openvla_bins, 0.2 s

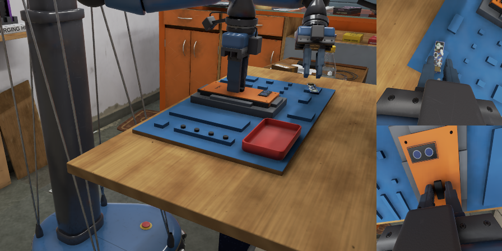R 112 -95 821, -2 92 40, -49 34 -80, 24. L 333 -142 939, -12 97 -20, -98 -9 16, 21. Base. Camera 296, 2 -91 -40

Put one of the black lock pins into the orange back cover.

128 125 127 128 128 128 64 128 128 128 128 128 128 56 128 128 128
